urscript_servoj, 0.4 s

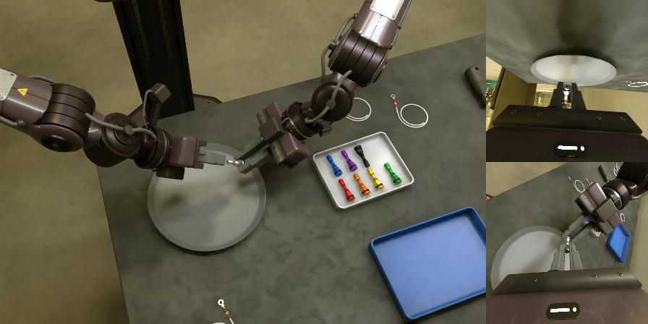R joints 102 40 -125 110 -17 16 -159, 445 20 113, 0 73 -68, 61 54 58, 9. L joints 83 58 -110 107 -29 23 52, 446 74 69, 0 -76 -65, 100 0 0, 15. Torso joints 727. Base. Camera 837 -70 824, -45 17 -88, 32 95 1
servoj([1.7847, 0.6969, -2.1843, 1.9258, -0.2893, 0.2814, -2.7736]) # right
rq_move(234) # right
servoj([1.4535, 1.0049, -1.9163, 1.8650, -0.5006, 0.3954, 0.9070]) # left
rq_move(221) # left
set_torso([0.727])
set_base([0.000, 0.000, 0.0000])

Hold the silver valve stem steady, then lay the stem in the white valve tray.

servoj([1.7638, 0.6821, -2.1813, 1.9140, -0.2745, 0.2722, -2.7766]) # right
rq_move(255) # right
servoj([1.4522, 1.0053, -1.9168, 1.8637, -0.5001, 0.3963, 0.9054]) # left
rq_move(255) # left
set_base([0.000, 0.000, -0.0003])
